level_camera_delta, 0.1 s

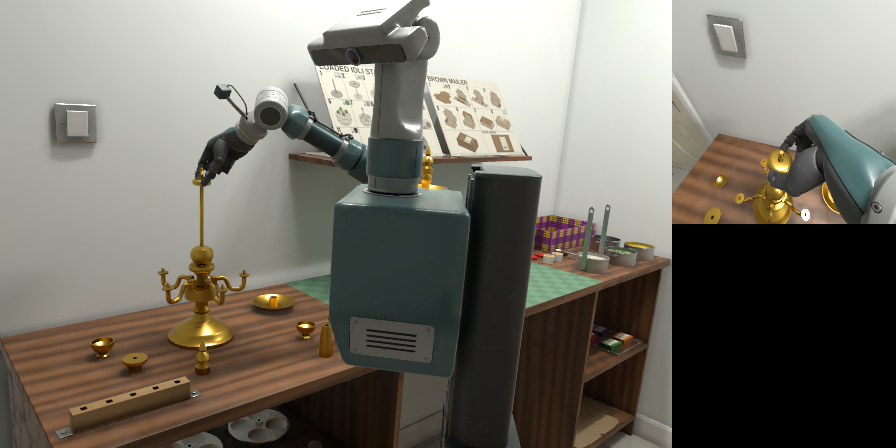R -287 164 1195, -43 86 -26, -54 -2 84, 22, tips 17 20 124, 15 68 126, 7 45 63, -10 43 56, -22 42 51. Base. Camera 534, 1 21 98, 100 -5 0

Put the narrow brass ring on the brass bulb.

R500545501500500500484t500521495i503480494m500500500r500500500l500500500
